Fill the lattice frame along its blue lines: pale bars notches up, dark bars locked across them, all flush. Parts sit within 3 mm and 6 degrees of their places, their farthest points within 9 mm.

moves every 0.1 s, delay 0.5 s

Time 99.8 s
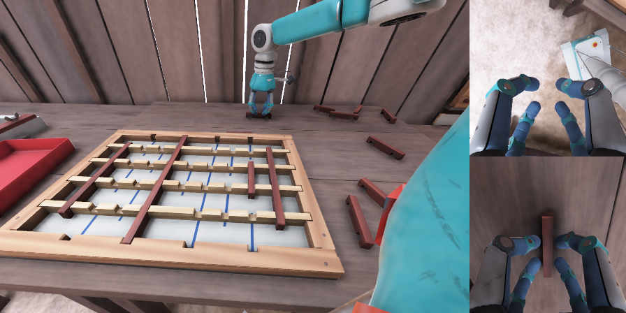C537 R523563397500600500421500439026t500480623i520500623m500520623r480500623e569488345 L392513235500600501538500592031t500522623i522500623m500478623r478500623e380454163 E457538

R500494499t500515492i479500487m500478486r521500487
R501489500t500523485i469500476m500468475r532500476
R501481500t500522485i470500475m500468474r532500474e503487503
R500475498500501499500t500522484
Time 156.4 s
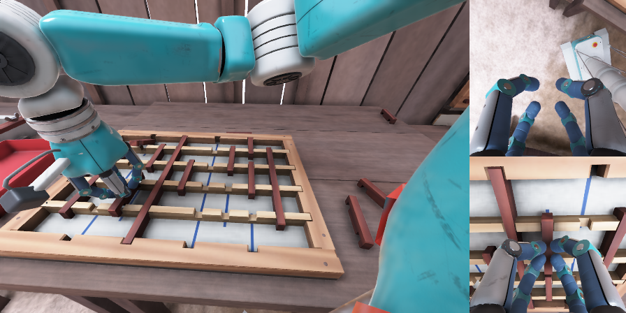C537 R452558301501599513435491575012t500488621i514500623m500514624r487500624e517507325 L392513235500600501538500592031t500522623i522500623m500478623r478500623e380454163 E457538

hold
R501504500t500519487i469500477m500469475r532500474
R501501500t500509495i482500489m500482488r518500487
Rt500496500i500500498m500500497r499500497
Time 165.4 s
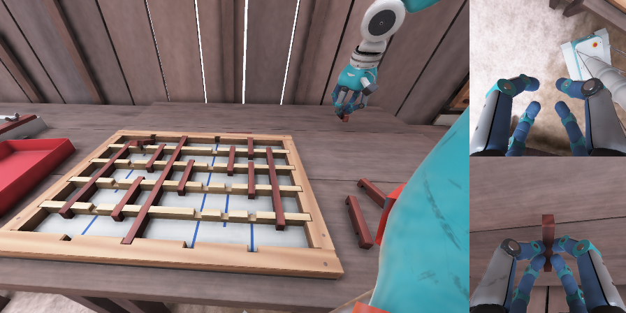C537 R575552370509598517445491583013t500487622i514500623m500514623r487500623e612452323 L392513235500600501538500592031t500522623i522500623m500478623r478500623e380454163 E457538

R443500477
R443500477500498500500
R443499477500498500500
R443499477500498500500e450532517
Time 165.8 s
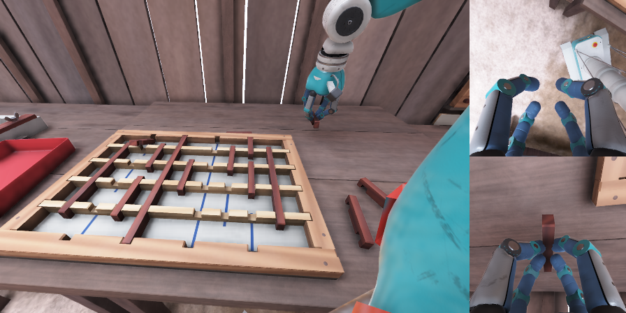C537 R551551360509598517443491582013t500487622i514500623m500514623r487500623e608466330 L392513235500600501538500592031t500522623i522500623m500478623r478500623e380454163 E457538

R443499477500498500500i467501473r534501470
R443499478
R444499477500498501500
R443499477500498501500
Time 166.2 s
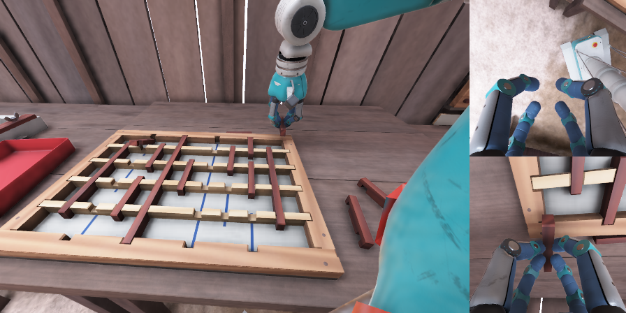C537 R529551351508598517441491580013t500487622i514500623m500514623r487500623e598480336 L392513235500600501538500592031t500522623i522500623m500478623r478500623e380454163 E457538

R443499477500498500500
R442499477500498500500
R442499477500498501500t500520487i467501473r535501470
R443499477500498501500
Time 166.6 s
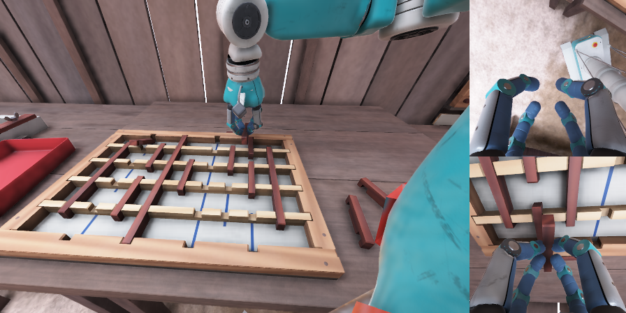C537 R504551342508598517439491579013t500487622i514500623m500514623r487500623e575493342 L392512235500600501538500592031t500522623i522500623m500478623r478500623e380454163 E457538

R444500477500498500500
R443502478500498500500
R447504479500498501500
R454504481e457494475
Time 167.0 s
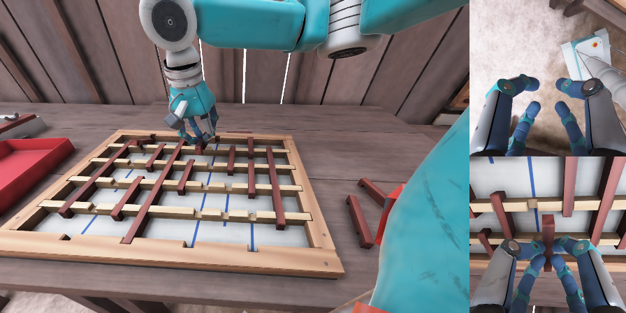C537 R479551332508598518436491577013t500487622i514500623m500514623r487500623e549500341 L392512235500600501538500592031t500522623i522500623m500478623r478500623e380454163 E457538

R466503486501499501500i467501473m500466471r535501469
R478502491i467501473r535501469
R489502495i467501473r535501469
R496500498i467501473r535501469
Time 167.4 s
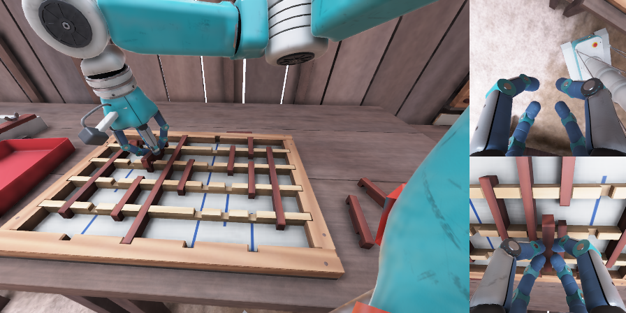C537 R455552322508598518434492575013t500487622i514500623m500514623r487500623e524501333 L392512235500600501538500592031t500522623i522500623m500478623r478500623e380454163 E457538

Ri467501473r535501469
Ri467501473r535501469
Rt500520488i467501474r535501469
Ri467501474r535501469
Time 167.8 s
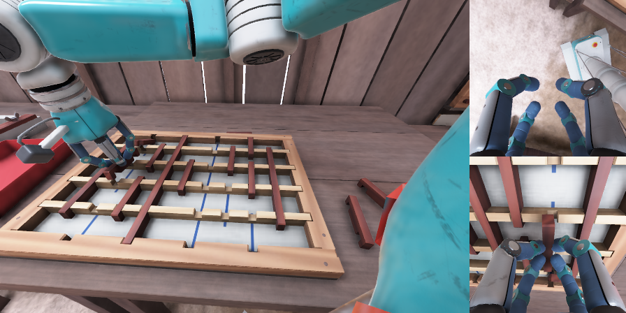C537 R441554317507598518433491574013t500487622i514500623m500514623r487500623e509499323 L392513235500600501538500592031t500522623i522500623m500478623r478500623e380454163 E457538

R501499499501499500500i467501474r535501469
R501500497506499503500i467502474r535501469
R502500496510499506500i467502474r535501469
R502501497508499505500i467502474r535501469
R501502499i467502474r535502469
R500505500i467502474r535502469
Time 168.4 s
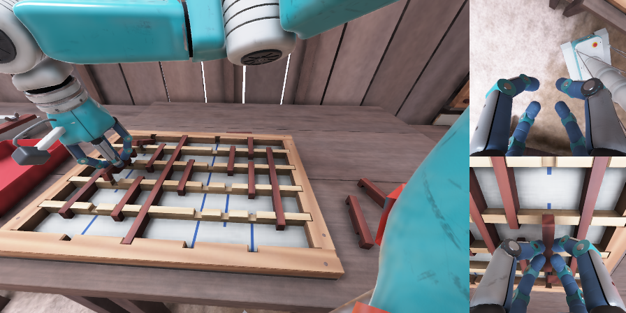C537 R441555317506598518433490574013t500487622i514500623m500514623r487500623e509499323 L392513235500600501538500592031t500522623i522500623m500478623r478500623e380454163 E457538

R500509499i467502474r535502469
R501510499i467502474r535502469
R501510499i467502474r535502469
R501511500t500522484i466500473m500467473r534500472
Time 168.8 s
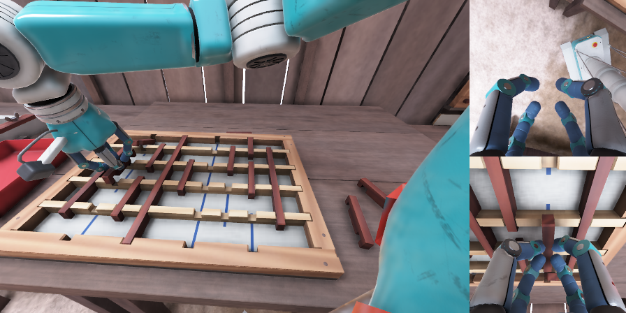C537 R441555316500596529433479571013t500487622i514500623m500514623r487500623e510500324 L392513235500600501538500592031t500522623i522500623m500478623r478500623e380454163 E457538

R501512500
R501509500
hold
hold
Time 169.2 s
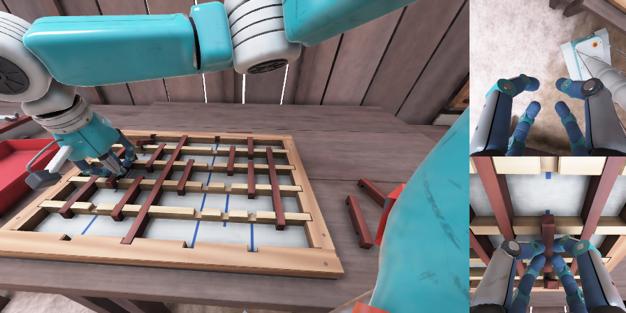C537 R441560316500596529433479571013t500487622i514500623m500514623r487500623e511502322 L392513235500600501538500592031t500522623i522500623m500478623r478500623e380454163 E457538

R501509500500500498500
hold
R501510500
R501511500
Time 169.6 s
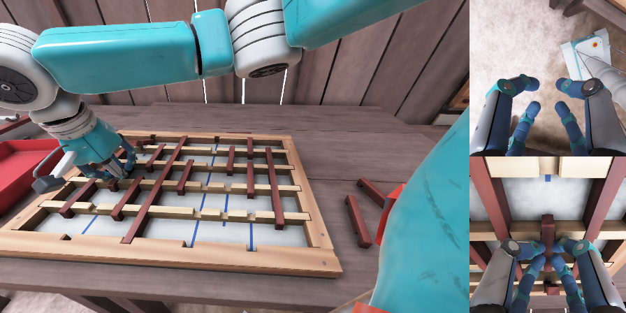C537 R441561316499596528433478571013t500487622i514500623m500514623r487500623e511503322 L392513235500600501538500592031t500522623i522500623m500478623r478500623e379454163 E457538

hold
hold
R501505500t500517489i474500481m500473481r528500480
R501501499t500506497i490500495m500490495r510500495
R501500499t500499500i501500500m500501500r499500500
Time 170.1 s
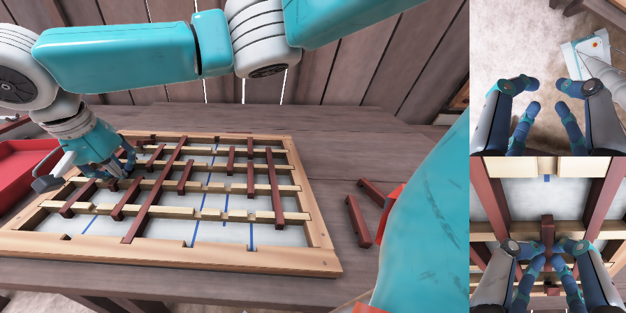C537 R441561316500596528434479572013t500487621i513500623m500514623r487500623e510503322 L392513235500600501538500592031t500522623i522500623m500478623r478500623e379454163 E457538

Rt500498500i502500500m500502500r498500500
R501500499t500498500i504500500m500504500r496500500
Rt500497499i504500500m500505500r495500500
Ri504500500
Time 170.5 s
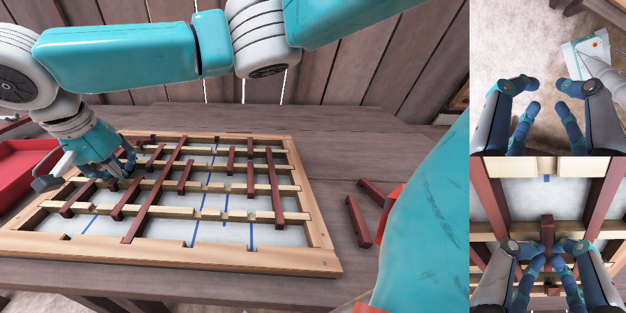C537 R441561316500596528434479572014t500487622i513500623m500514623r487500623e511503322 L392513235500600501538500592031t500522623i522500623m500478623r478500623e380454163 E457538

Ri505500500
Rt500499500i506500501
R501497498
R501492498i507500502
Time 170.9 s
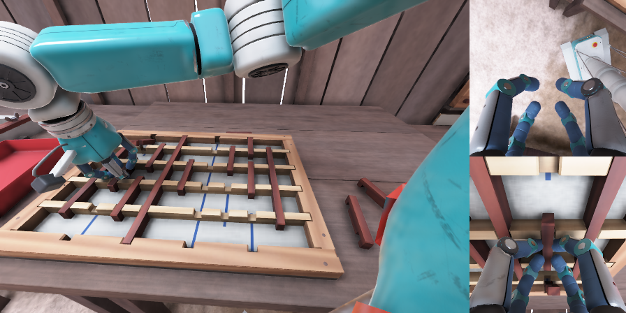C537 R441561316500596528433479572020t500483622i515500622m500516623r483500623e511503322 L392513235500600501538500592031t500522623i522500623m500478623r478500623e380454163 E457538

R500485498t500502500i506500502
R500478499t500501500m500502500r498500500
R500473499t500499501i500500501
R501474499i499500500e499487506
R501484500t500497502e500490505
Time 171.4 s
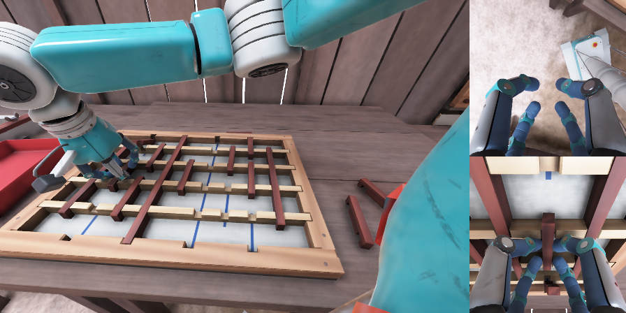C537 R441561316501596528433479572024t500481621i518500622m500519623r481500623e511503322 L392513235500600501538500592031t500522623i522500623m500478623r478500623e380454163 E457538

Rt500498501
hold
hold
Rt500499501i501500501m500501501r499500500
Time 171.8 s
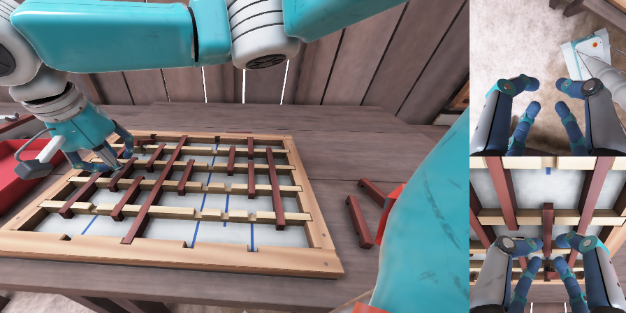C537 R441553316501596528433479571024t500482622i522500623m500520623r480500623e510500323 L392513235500600501538500592031t500522623i522500623m500478623r478500623e380454163 E457538

Rt500490503i512500503m500510503r486500504
Rt500472505i536500504m500528505r463500504
Rt500460502i564500491m500543502r444500496
Rt500461497i556500487m500543497r439500483
Rt500472495i537500486r458500482
Rt500485496
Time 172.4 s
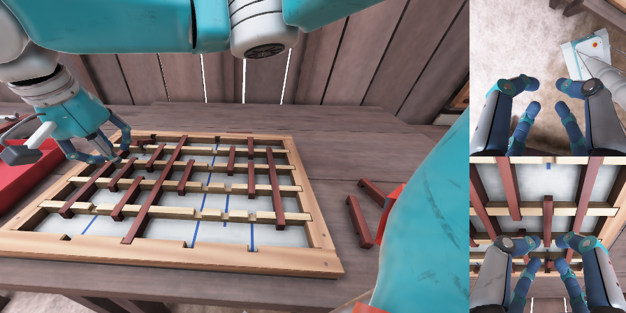C537 R441549316501596528433479571028t500479623i521500623m500521623r479500623e510497325 L392513235500600501538500592031t500522623i522500623m500478623r478500623e380454163 E457538

Ri511500492r490500492
Ri508500493
R500498501500499500500t500506500m500495500
R500494504499497499500t500513500m500488500
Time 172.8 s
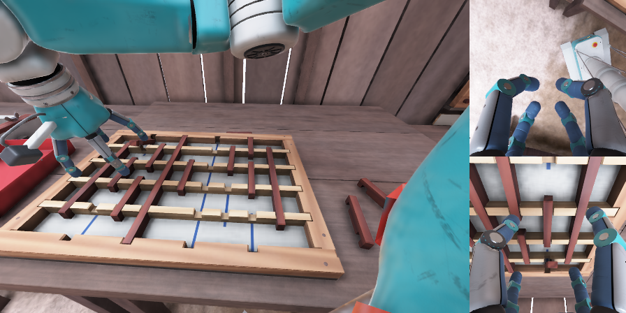C537 R441549316501596528433479571104t500441627i574500622m500558627r428500624e510497325 L392513235500600501538500592031t500522623i522500623m500478623r478500623e380454163 E457538

R500491510497493498500r499500499
R501492517495487497500t500510499m500490499
R501494524494483497500t500507500m500490500
R500497528492480497500t500505500m500489500
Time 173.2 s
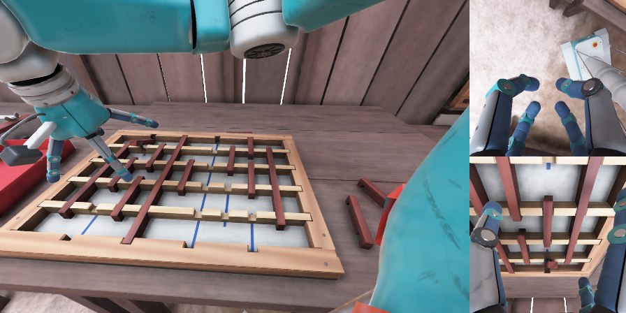C537 R441549316501596528433479571126t500427623i593500611m500572623r405500610e510497325 L392513235500600501538500592031t500522623i522500623m500478623r478500623e380454163 E457538

R500499530491478497500t500505500m500488500
R500500531491477497500t500506500m500489500
R500501530491478498500t500507500m500489500
R500503526492481498500t500508500m500488500
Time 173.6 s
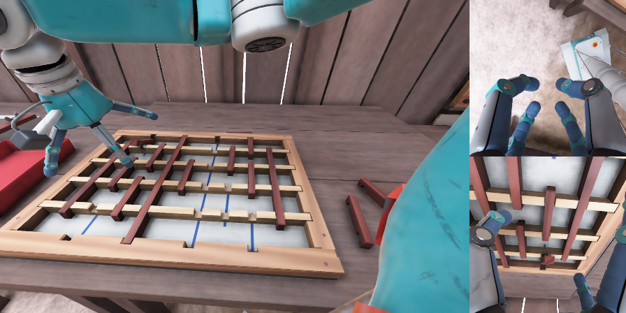C537 R441547320501597524425484564107t500440623i596500608m500560623r404500609e511495327 L392513235500600501538500592031t500522623i522500623m500478623r478500623e380454163 E457538

R500503520493485499500t500508500m500488500
R500502513495490500500t500508500m500488500
R500501507497494500500t500508500m500488500
Rt500512500m500494500
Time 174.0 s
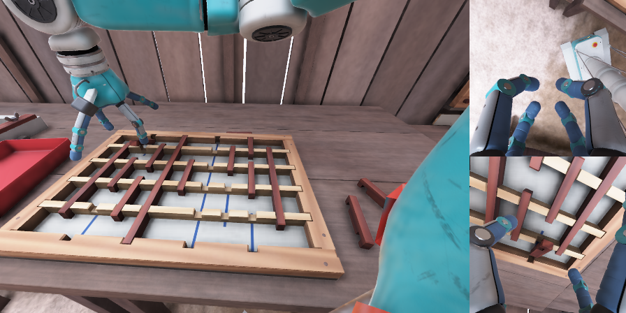C537 R441547333499599512408495539087t500447623i596500608m500547623r404500608e514492330 L392513235500600501538500592031t500522623i522500623m500478623r478500623e380454163 E457538

R501498500t500512500m500494500
Rt500513500m500496500
Rt500504499m500492498
Rt500501500m500498500
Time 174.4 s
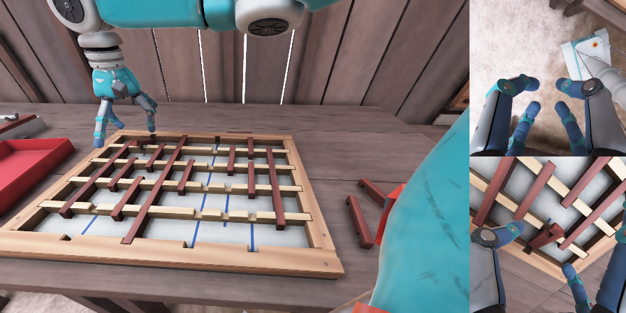C537 R441549342500600501402500518064t500457623i596500608m500534623r404500608e513490330 L392513235500600501538500592031t500522623i522500623m500478623r478500623e380454163 E457538

Rt500504499m500495499
R501503499t500501500m500500501
R502509498t500505500
R502514498t500502499m500497499
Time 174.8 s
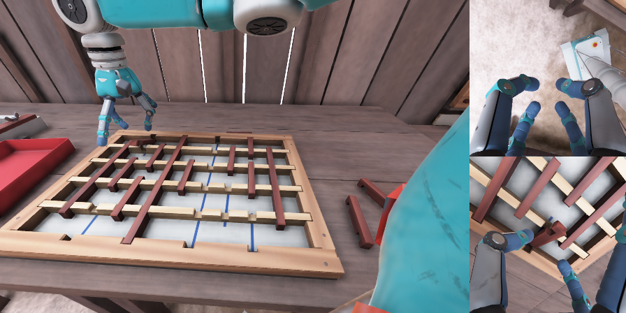C537 R441549342500600500401500516042t500470623i596500608m500526624r404500608e512490330 L392513235500600501538500592031t500522623i522500623m500478623r478500623e380454163 E457538

R502515499t500501500m500501500
R501513500t500501500m500501500
R501511500t500502501
R500508499m500501500
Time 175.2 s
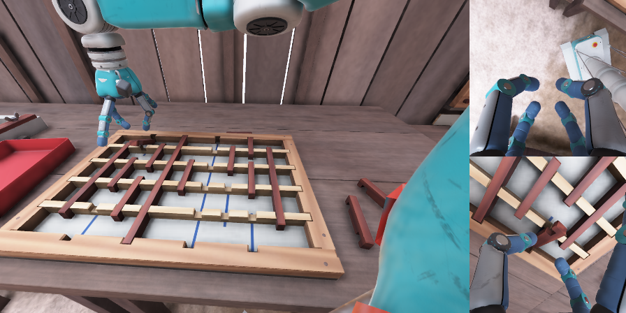C537 R441550342500600500401500516034t500474623i596500608m500521623r404500608e512490330 L392513235500600501538500592031t500522623i522500623m500478623r478500623e380454163 E457538

R500505499
hold
hold
Rt500502500m500499500
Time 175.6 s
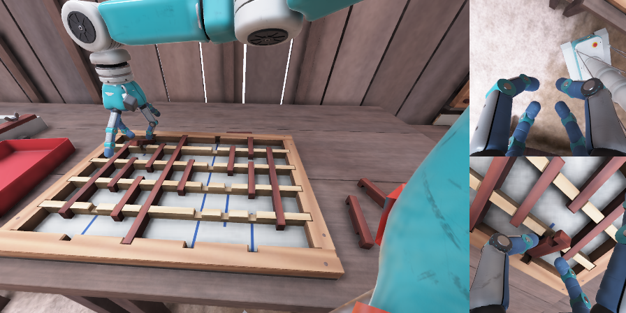C537 R441556342500600500401500516032t500476623i596500608m500522623r404500608e512494328 L392513235500600501538500592031t500522623i522500623m500478623r478500623e380454163 E457538

Rt500506500m500495500
hold
Rt500506500m500495500
Rt500506500m500495500
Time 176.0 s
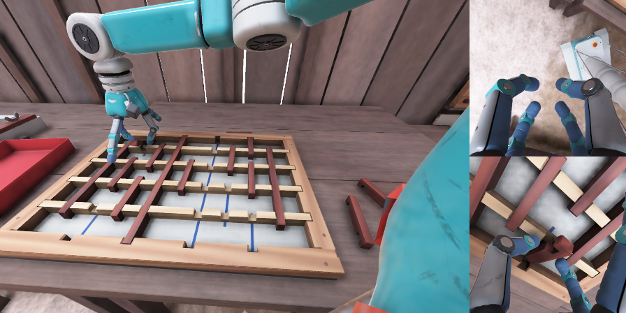C537 R441559342500600500401500516031t500478623i596500608m500522623r404500608e512495327 L392513235500600501538500592031t500522623i522500623m500478623r478500623e380454163 E457538

Rt500506500m500495500
Rt500501499m500499499
Rt500504497i500500501m500493496r501500501
Rt500507495i498500502m500488494r504500504
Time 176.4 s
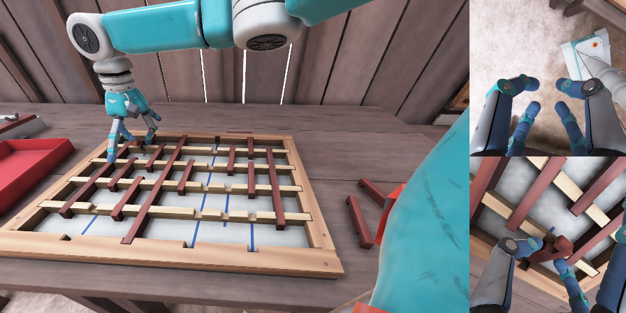C537 R441559342500600500401500516022t500483623i596500608m500519623r404500608e512495327 L392513235500600501538500592031t500522623i522500623m500478623r478500623e380454163 E457538

Rt500510495i495500504m500486493r505500504
R501499499i495500504m500487494r505500504
Rt500509496i495500504r505500504
Ri495500504r505500504
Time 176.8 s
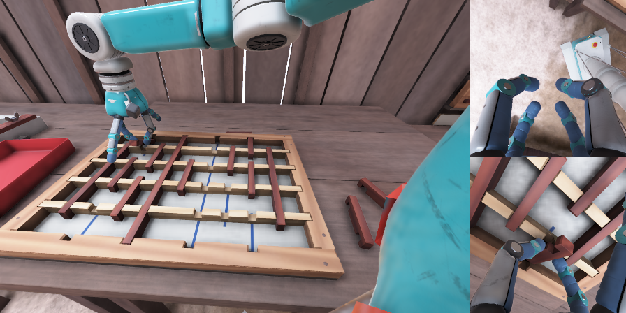C537 R441559342500600500401500516018t500486624i596500608m500517624r404500608e512495327 L392513235500600501538500592031t500522623i522500623m500478623r478500623e380454163 E457538

Ri495500504r506500504
Ri494500504r506500504
Ri494500504r506500504
Ri494500503r506500503
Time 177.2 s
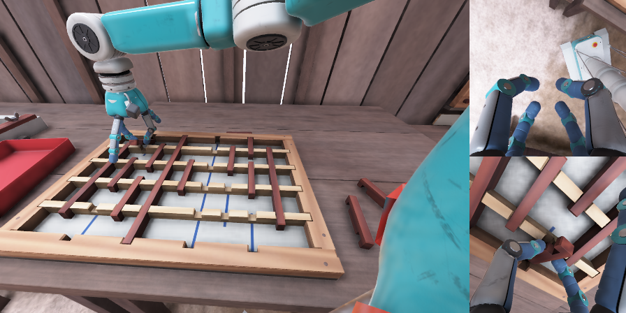C537 R441559342500600500401500516016t500487623i592500612m500516623r409500613e512495327 L392513235500600501538500592031t500522623i522500623m500478623r478500623e380454163 E457538

Ri494500503r505500503
R501498499i494500503
Ri495500503r504500502
Ri496500502r502500501
